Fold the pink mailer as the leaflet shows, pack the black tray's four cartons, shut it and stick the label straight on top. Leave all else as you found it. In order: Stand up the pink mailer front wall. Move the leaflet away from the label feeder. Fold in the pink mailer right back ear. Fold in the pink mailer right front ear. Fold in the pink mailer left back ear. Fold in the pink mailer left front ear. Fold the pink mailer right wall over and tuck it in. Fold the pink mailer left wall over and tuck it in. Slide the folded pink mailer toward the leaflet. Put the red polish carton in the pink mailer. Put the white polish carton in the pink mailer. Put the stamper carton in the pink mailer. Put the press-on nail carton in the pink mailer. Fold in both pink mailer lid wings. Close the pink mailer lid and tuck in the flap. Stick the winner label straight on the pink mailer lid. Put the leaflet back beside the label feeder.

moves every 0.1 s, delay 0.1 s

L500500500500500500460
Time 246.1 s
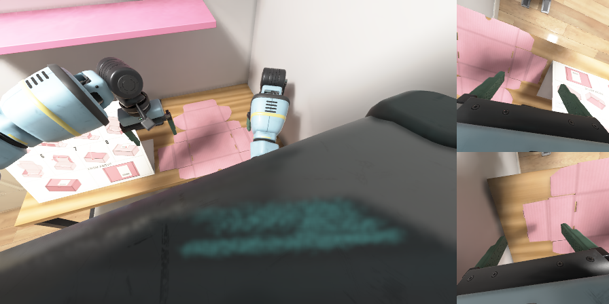C557 R536632371500600500408500461110e527603299 L439608335499600500408499461110e394551273

L502501498501504502500
L506503495502509504500
L510504492502516507500
L514506489503522510500
L516507487504526511500
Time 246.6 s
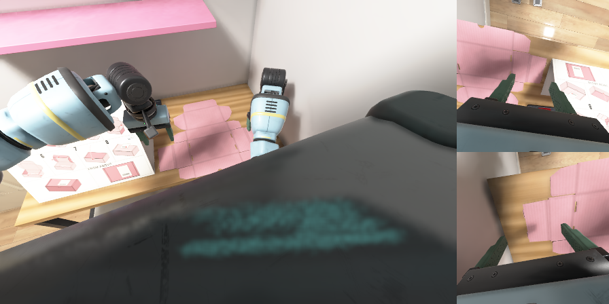C557 R536632371500600500408500461110e527603299 L443610331489599504402490483070e395551274

L517507486505527511500
L516507486505526512500
L517508486504527512500e508494506
L517508486504527512500e509493507
L517507487504527511500
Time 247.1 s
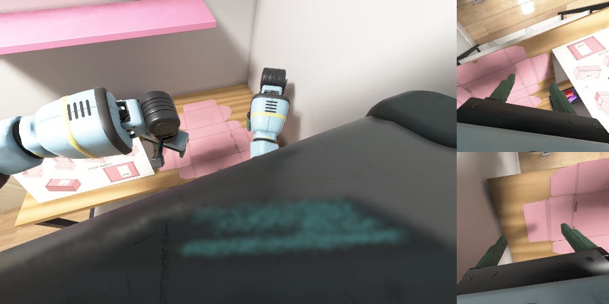C557 R536632371500600500408500461110e527603299 L453614324474594523411468532070e399549277

L517507486504527511500
L517507486504526512500
L516507487504526512500
L516507487504526511500
L514506488504523509500e511494506
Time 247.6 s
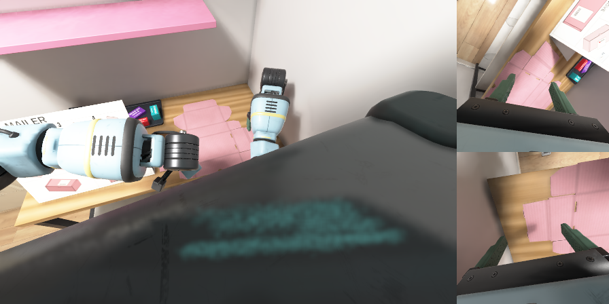C557 R536632371500600500408500461110e527603299 L462617316472585544447448567070e405547281

L510505491503517507500
L507503495502510504500
hold
hold
L499500500499500500500
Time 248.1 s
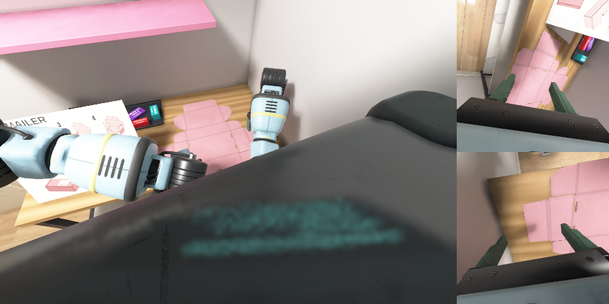C557 R536632371500600500408500461110e527603299 L465619314474582552463442573070e408546282

B500501499
L500500500 B501505498
B501510496
B502515494
B503519492
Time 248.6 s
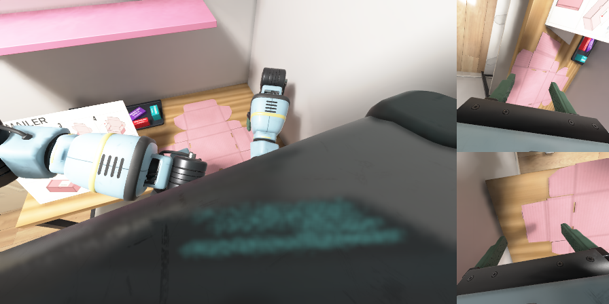C557 R536632371500600500408499461110e527603299 L465619314474582551463443573070e407546282

B504523490
B504527488
B504530487
B505532486
B505534485
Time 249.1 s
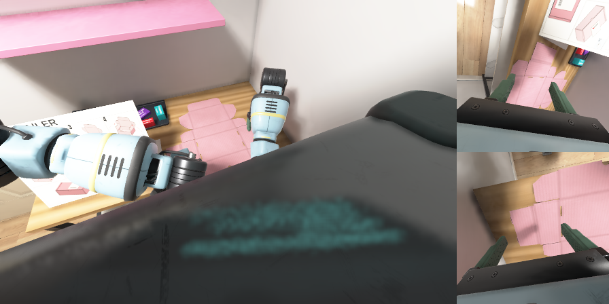C557 R536632371500600500408500461110e527603300 L465619314474582551463443573070e407546282

B505536484
B506536484
B506536485
B505535485
B505534485
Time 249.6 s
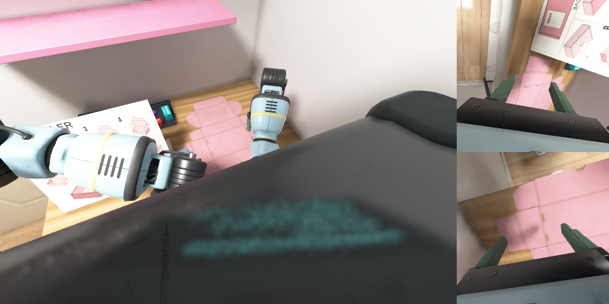C557 R536632371500600500408500461110e527603299 L465619314474582551463443573070e408546282

B505532486
B505530487
B504526488
B503522490
B503519492
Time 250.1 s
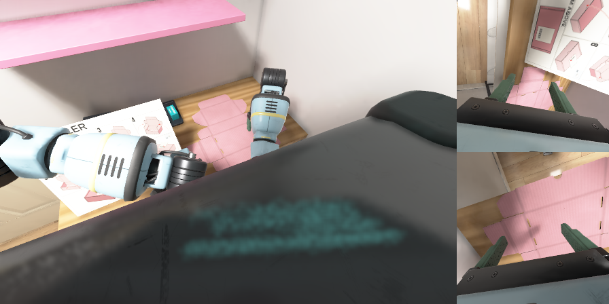C557 R536632371500600500408500462110e527603299 L465619314474582551463443573070e408546282

B502515494
B501510496
hold
hold
B500500500
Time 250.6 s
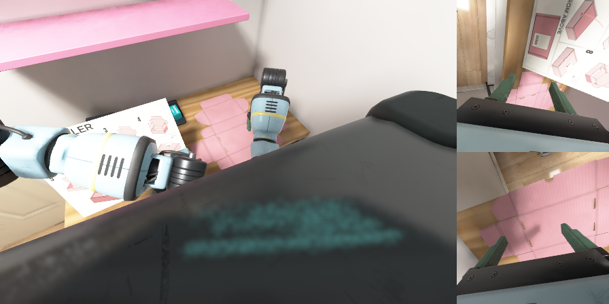C557 R536632371500600500408500462110e527603299 L465619314474582551463443573070e408546282

R500500501
R497498502501500500500
R495497505502499501500e503500502
R494496509503498502500e506500504
R492494513504498503500e507499506
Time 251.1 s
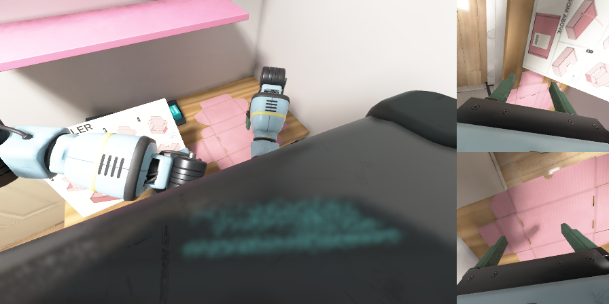C557 R534631373498600502408499460110e528603300 L465619314474582551463443573070e408546282

R488492516505497504500e507499507
R485491517506496505500e509499508
R482489518506496506500e511498509
R480487518506496506500e513497511
R478488517506495507500e515497511
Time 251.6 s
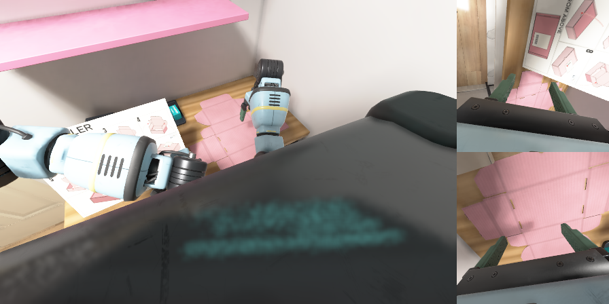C557 R525625383489599512411496454110e534602305 L465619314474582551463443573070e408546282

R477489516505495508500e516497511
R475488514504495508500e518495513
R475490510502494508500e519495513
R476491506500494509500e520494512
R476494503498495510500e521494512
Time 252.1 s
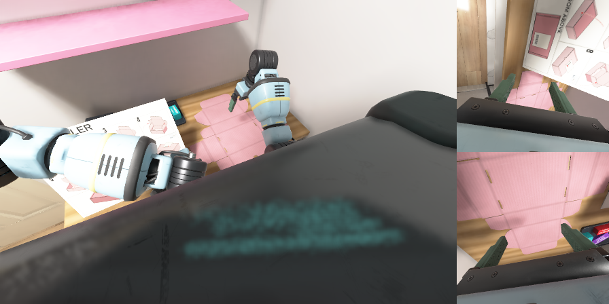C557 R512620389473595515418485444110e544599312 L465619314474582551463443573070e408546282

R478496499497496509500e521493512
R482499495494497509500e522493511
R485500493492498509500e523491511
R489503491490499508500e524491510
R493504489488501507500e523490510
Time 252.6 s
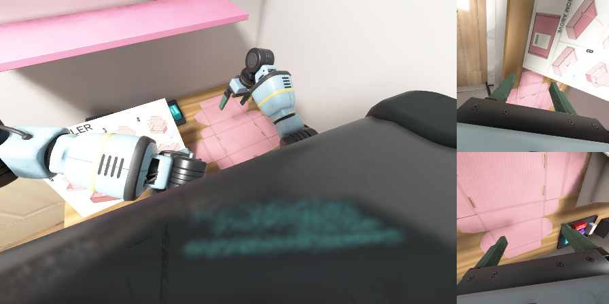C557 R503619386457590502425466444110e556595319 L465619314474582551463443573070e408546282

R497505488487502507500e523490508
R500505488486503506500e523490507
R504505488485505505500e522490507
R507506489485506505500e521491505
R508504491485507504500e520490505
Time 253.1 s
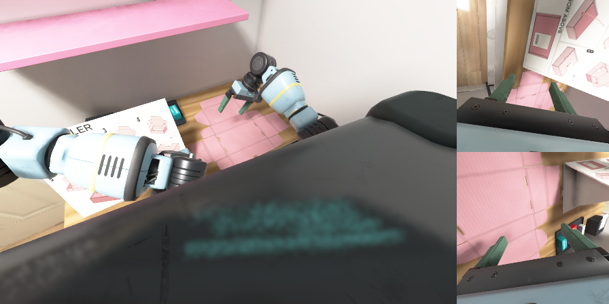C557 R503622380447583483426445462110e568589323 L465619314474582551463443573070e408546282

R510504492485507503500e519490504
R511503493486508503500e517492503
R511501495487508503500e516491502
R511502496488508502500e514492501
R511501497490507501500e512494501
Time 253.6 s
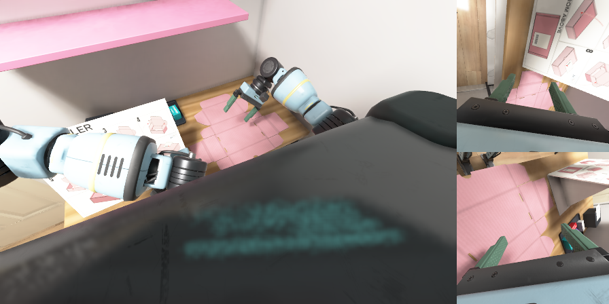C557 R509624377440574470425435490110e577584324 L465619314474582551463443573070e408546282

R510500498492506501500e510494501
R508500499493505501500e508495501
R506500500494505501500e506496501
R504501500496503501500e504498500
R503499500
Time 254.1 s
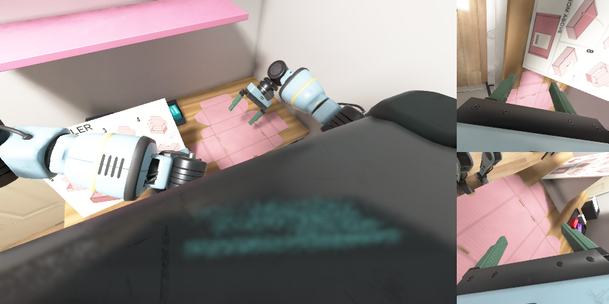C557 R513624376436569467426433505110e581582324 L465619314474582551463443573070e408546282

R501500500499501500500
hold
R500500500500500500500
R500500500
R500502500 L500502500e498506500
R500512498499500499500e497515499 L501510499499500499500e492531499
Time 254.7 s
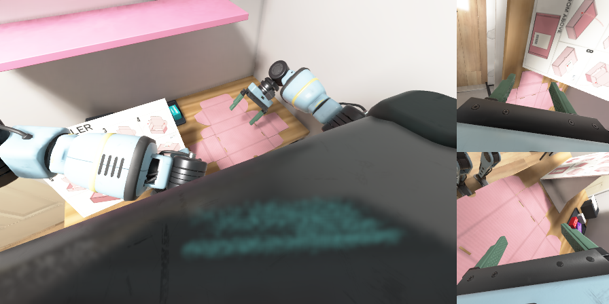C557 R513624376435569467426433506110e582582324 L465619314474582551463443573070e407547282

R501523497498500499500e496532498 L501520498498500499500e487560499
R500528498e498541499 L499525499e488573498
R500522501e499540500 L499522501e492572497
R499512502e500534501 L499515502e496564495
R499506502502500501500e500529502 L498509502502500501500e500557494
